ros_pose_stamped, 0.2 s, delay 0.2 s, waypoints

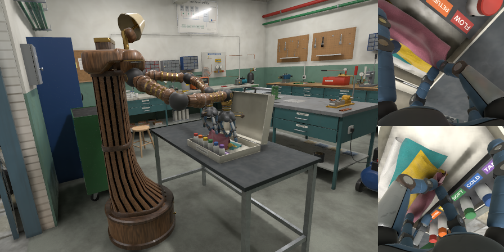R 681 -369 111, -1 0 -100, -98 -22 1, 0, tips 0 -23 177, 115 0 177, 0 -3 177, -116 0 177. L 613 -172 112, 0 0 -100, -99 -15 0, 0, tips 0 0 177, 126 0 173, 0 -18 176, -116 0 177. Base. Camera 203 -1811 590, 14 96 -26, 99 -16 -5
right_pose: {position: {x: 0.6809, y: -0.3693, z: 0.1112}, orientation: {x: 0.781, y: -0.625, z: -0.003, w: 0.003}}
right_gripper: {position: 0.0000}
right_thumb: {thumb_x: 0.0000, thumb_y: -0.0228, thumb_z: 0.1774}
right_index: {index_x: 0.1153, index_y: -0.0002, index_z: 0.1770}
right_middle: {middle_x: 0.0002, middle_y: -0.0033, middle_z: 0.1766}
right_ring: {ring_x: -0.1157, ring_y: -0.0003, ring_z: 0.1767}
left_pose: {position: {x: 0.6128, y: -0.1717, z: 0.1119}, orientation: {x: -0.759, y: 0.651, z: 0.000, w: 0.002}}
left_gripper: {position: 0.0000}
left_thumb: {thumb_x: 0.0000, thumb_y: 0.0004, thumb_z: 0.1768}
left_index: {index_x: 0.1262, index_y: 0.0001, index_z: 0.1729}
left_middle: {middle_x: 0.0001, middle_y: -0.0183, middle_z: 0.1756}
left_ring: {ring_x: -0.1158, ring_y: 0.0000, ring_z: 0.1774}
base: {forward: 0.0000, left: 0.0000, turn_left: 0.000}

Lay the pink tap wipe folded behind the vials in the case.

right_pose: {position: {x: 0.6973, y: -0.3618, z: 0.0862}, orientation: {x: 0.782, y: -0.624, z: 0.002, w: -0.001}}
right_thumb: {thumb_x: 0.0000, thumb_y: -0.0060, thumb_z: 0.1676}
right_index: {index_x: 0.1156, index_y: -0.0002, index_z: 0.1767}
right_middle: {middle_x: 0.0003, middle_y: -0.0259, middle_z: 0.1588}
right_ring: {ring_x: -0.1154, ring_y: -0.0003, ring_z: 0.1769}
left_pose: {position: {x: 0.6292, y: -0.1642, z: 0.0869}, orientation: {x: -0.760, y: 0.650, z: -0.004, w: 0.002}}
left_thumb: {thumb_x: 0.0000, thumb_y: -0.0168, thumb_z: 0.1646}
left_index: {index_x: 0.1291, index_y: 0.0001, index_z: 0.1704}
left_middle: {middle_x: 0.0002, middle_y: 0.0049, middle_z: 0.1612}
left_ring: {ring_x: -0.1157, ring_y: 0.0000, ring_z: 0.1774}
base: {forward: -0.0003, left: 0.0004, turn_left: 0.000}
